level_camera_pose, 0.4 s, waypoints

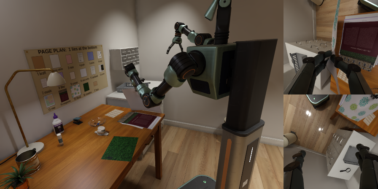R 311 123 1487, -16 99 2, -99 -16 -5, 126, tips 0 -75 146, 12 74 147, -12 74 147. L -43 383 1215, 23 86 46, -38 51 -77, 0, tips 0 7 147, 12 -5 148, -12 -4 148. Base. Camera 640, -2 33 94, 100 6 0
R578531622484599502401484495126t500500500i500500500m500500500 L489596554523586546462551423000t500500500i500500500m500500500 B500500500

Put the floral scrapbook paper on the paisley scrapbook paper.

R578531621484599502401484495126 L476623529532572562468570436000t500495498i500504498m500505498
